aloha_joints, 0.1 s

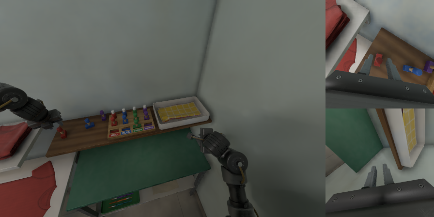R joints 11 2 -4 124 -41 -94 137, 534 -205 1084, 67 -4 -74, 74 -3 67, 18. L joints 91 66 -97 90 -69 -22 144, 572 571 1140, 37 25 -89, 55 -84 -1, 38. Torso joints 942. Base. Head 0 41. Camera 134 0 1646, 75 0 -66, 0 -100 0
[1.583, 1.150, -1.688, 1.574, -1.204, -0.390, 2.522, 0.34, 0.184, 0.039, -0.075, 2.164, -0.708, -1.634, 2.396, 0.17, 0.942, 0.000, 0.000, 0.000, 0.001, 0.722]

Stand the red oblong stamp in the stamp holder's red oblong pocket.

[1.554, 1.149, -1.691, 1.572, -1.175, -0.401, 2.517, 0.34, 0.184, 0.040, -0.075, 2.164, -0.708, -1.634, 2.397, 0.17, 0.942, 0.000, 0.000, 0.000, 0.002, 0.721]
